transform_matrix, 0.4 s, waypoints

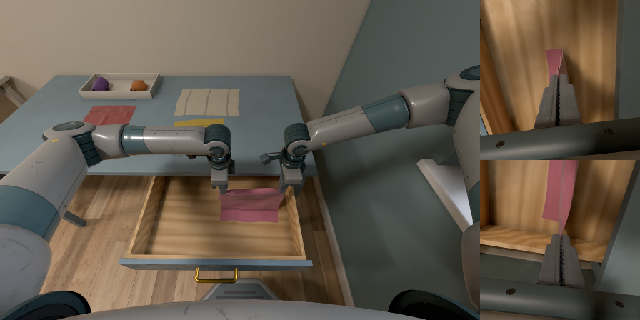R 487 -157 885, -1 0 -100, 100 1 -1, 3. L 485 61 885, -1 1 -100, 100 2 -1, 2. Base. Head 0 52. Camera 131 -1 1518, 61 0 -79, 0 -100 0
right matrix: -0.013 1.000 -0.007 0.487 1.000 0.013 -0.004 -0.157 -0.004 -0.007 -1.000 0.885; gripper: 0.003
left matrix: -0.018 1.000 -0.008 0.485 1.000 0.018 0.007 0.061 0.007 -0.007 -1.000 0.885; gripper: 0.002
base: 0.000 0.000 0.000
head: -0.002 0.908

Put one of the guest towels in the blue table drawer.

right matrix: -0.011 0.997 0.071 0.566 1.000 0.012 -0.004 -0.157 -0.005 0.071 -0.997 0.806; gripper: 0.002
left matrix: -0.016 0.998 0.067 0.562 1.000 0.016 0.010 0.061 0.009 0.067 -0.998 0.805
